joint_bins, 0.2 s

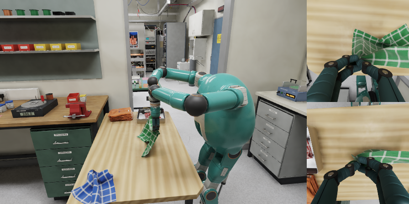R joints 97 53 -77 107 97 -86 -15, 429 -107 187, 0 0 -100, 3 100 0, 0, tips 0 -3 141, 12 9 145, -12 5 144. L joints 93 55 -73 104 -84 88 -25, 443 128 184, 0 -1 -100, -6 -100 1, 0, tips 0 5 142, 12 -7 144, -12 3 140. Torso joints 480. Base. Camera 564 1052 668, -11 -94 -32, -99 12 -2

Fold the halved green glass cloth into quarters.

137 130 129 122 137 123 121 0 128 128 128 128 128 128 128 128 128 135 128 132 124 135 135 129 0 128 128 128 128 128 128 128 128 128 128 128 128 128
